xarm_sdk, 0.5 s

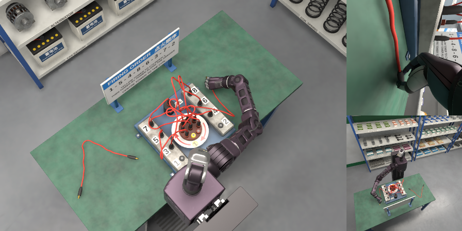R 440 -520 13, 69 -22 -69, 31 95 0, 7, tips 13 25 103, 14 53 104, 6 37 62, -8 34 55, -18 33 49. Base. Camera -91 228 1744, 27 -26 -93, -66 -75 1
arm.set_servo_cartesian([439.6, -519.8, 12.8, 179.8, 46.2, 161.7])
arm.set_gripper_position(79)
arm.move_thumb(13.2, 25.0, 103.1)
arm.move_index(13.5, 53.4, 104.1)
arm.move_middle(5.7, 36.8, 61.7)
arm.move_ring(-8.2, 33.9, 54.6)
arm.move_little(-17.9, 32.6, 49.2)
base.move(0.0, 0.0, 0.0)

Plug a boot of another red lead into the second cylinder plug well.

arm.set_servo_cartesian([439.5, -519.8, 12.8, 179.8, 46.2, 161.6])
arm.set_gripper_position(0)
arm.move_thumb(14.2, 38.4, 99.4)
arm.move_index(15.4, 40.9, 100.5)
arm.move_middle(5.5, 36.8, 57.6)
arm.move_ring(-8.2, 33.8, 52.2)
arm.move_little(-17.0, 33.7, 46.4)
